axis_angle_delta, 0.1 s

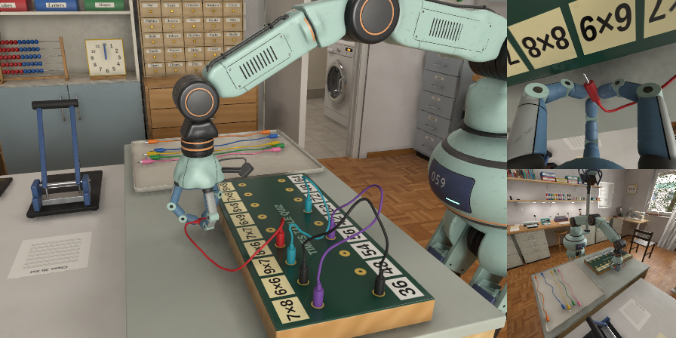R 672 29 25, 0 -1 -100, 71 71 0, 14, tips 0 -15 132, 15 9 132, -11 6 132. Base. Camera 768 777 436, -24 -90 -37, -96 26 0

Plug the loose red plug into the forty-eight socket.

position: -0.8 0.0 -0.1; gripper: 0.0; thumb: 0.0 0.2 -0.2; index: -0.7 -0.4 -0.5; middle: 0.5 -0.1 -0.3
